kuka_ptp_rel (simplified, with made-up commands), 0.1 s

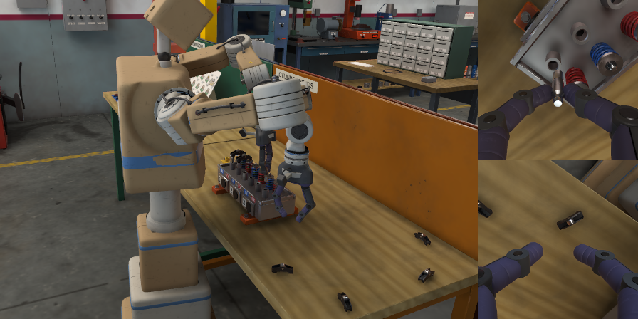R joints 126 57 -121 132 -78 14 30, 291 -351 202, 0 0 -100, -65 76 0, 28, tips 0 -22 146, 0 22 146. L joints 110 -10 -104 93 -70 12 69, 337 -12 182, 9 -5 -99, 58 82 1, 7, tips 0 12 146, 0 -12 146. Torso joints 595. Base. Camera -116 -1287 750, 25 90 -37, 97 -26 3

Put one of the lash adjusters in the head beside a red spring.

R: GRIP(27.4)
L: PTP_REL {A1 -0.37, A2 -0.25, A3 -0.16, A4 0.00, A5 0.12, A6 -0.40, A7 0.21}
L: GRIP(0.0)
